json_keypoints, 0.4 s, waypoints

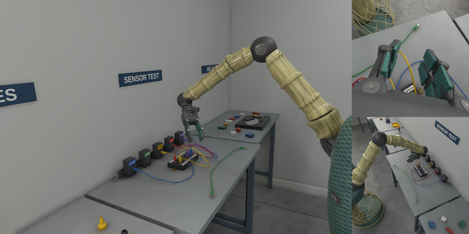R 684 -393 198, -26 63 -73, 92 39 1, 48. Base. Camera 666 799 590, 9 -97 -23, -100 -9 -4
{"arm": {"points": [714.5, -469.0, 286.2, 652.3, -406.7, 197.8, 715.5, -380.3, 198.5]}, "base": [0.0, 0.0, 0.000]}

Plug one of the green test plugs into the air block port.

{"arm": {"points": [634.7, -357.3, 201.9, 592.3, -252.9, 147.0, 664.3, -248.4, 147.5]}}
